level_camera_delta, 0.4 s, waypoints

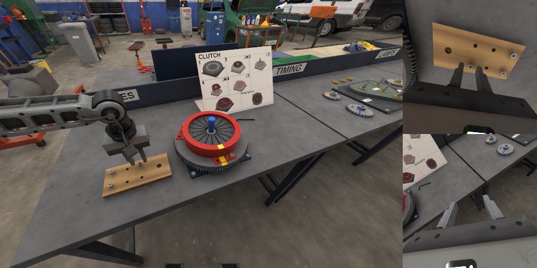R 531 211 221, 7 64 76, 100 0 -9, 60. L -210 385 275, 0 100 1, -94 0 -35, 28. Base. Head 0 44. Camera 439, 0 70 72, 100 0 0

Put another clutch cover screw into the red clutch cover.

L496521501499500499500 E500500
